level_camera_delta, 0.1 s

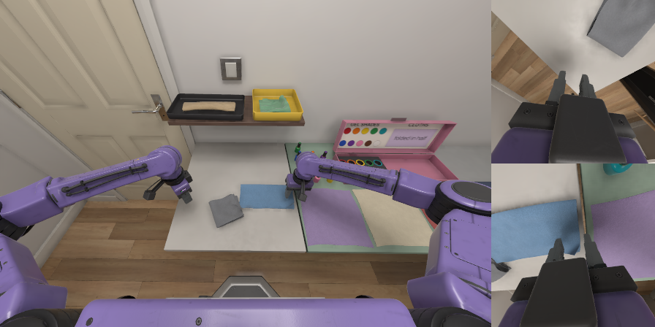R 207 640 360, -4 100 0, 100 4 0, 41. L -230 561 308, 0 100 1, 65 0 -76, 30. Base. Head 0 50. Camera 683, 0 77 64, 100 0 0

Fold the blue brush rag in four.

R499515509500505501500 L500500500 B500500500
